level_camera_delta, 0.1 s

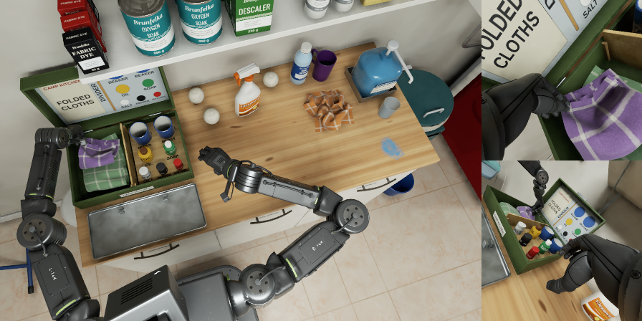R -94 1003 380, -27 94 23, -71 -35 61, 53, tips 12 6 104, 18 72 106, 4 72 105, -10 72 102, -23 72 92. L -568 1107 505, 1 99 -14, 12 -14 -98, 0, tips 12 -36 105, 18 -42 105, 4 -40 106, -10 -38 102, -23 -39 91. Base. Camera 2077, 1 93 37, 100 -1 0

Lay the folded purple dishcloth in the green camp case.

R500500500t500500500i500500500m500500500r500499500l499503499 L499504502500500500500t504473488i498515493m500509495r500500500l500500500 B500500500
